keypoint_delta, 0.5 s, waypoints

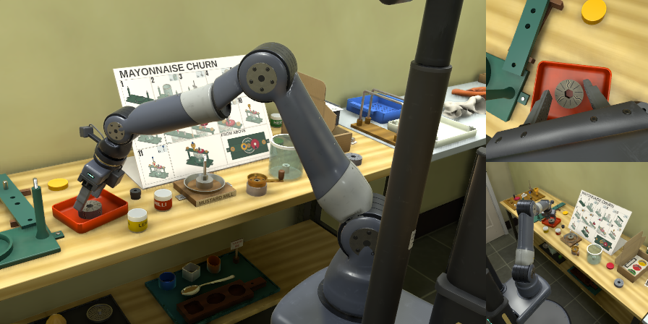R -331 582 1030, -45 88 13, 29 1 96, 60. Camera 625, 2 42 91, 100 -5 0

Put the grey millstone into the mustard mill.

R571449504495501494509501515
